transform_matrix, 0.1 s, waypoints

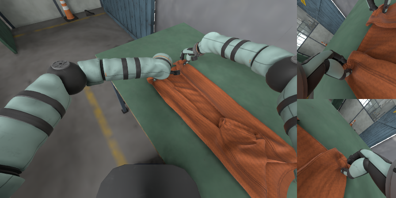R 724 -210 14, 1 1 -100, 86 50 1, 2, tips 13 34 103, 17 49 105, 3 48 105. L 597 -28 12, 1 0 -100, -96 -28 -1, 3, tips 14 -35 102, 18 -51 105, 3 -50 104. Base. Head 0 45. Camera 186 -1 469, 53 0 -85, 0 -100 0
right matrix: -0.504 0.864 0.008 0.724 0.864 0.504 0.006 -0.210 0.001 0.010 -1.000 0.014; gripper: 0.002; thumb: 0.013 0.034 0.103; index: 0.017 0.049 0.105; middle: 0.003 0.048 0.105
left matrix: 0.284 -0.959 0.007 0.597 -0.959 -0.284 0.002 -0.028 0.000 -0.008 -1.000 0.012; gripper: 0.003; thumb: 0.014 -0.035 0.102; index: 0.018 -0.051 0.105; middle: 0.003 -0.050 0.104
base: 0.000 0.000 0.000
head: 0.001 0.786

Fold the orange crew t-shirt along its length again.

right matrix: -0.504 0.863 0.000 0.722 0.863 0.504 0.003 -0.213 0.003 0.002 -1.000 0.021; gripper: 0.000; thumb: 0.015 0.048 0.096; index: 0.016 0.038 0.100; middle: 0.004 0.044 0.102
left matrix: 0.285 -0.958 -0.004 0.595 -0.958 -0.285 0.005 -0.029 -0.006 0.002 -1.000 0.019; gripper: 0.000; thumb: 0.015 -0.048 0.096; index: 0.017 -0.039 0.101; middle: 0.003 -0.046 0.103
head: 0.001 0.784
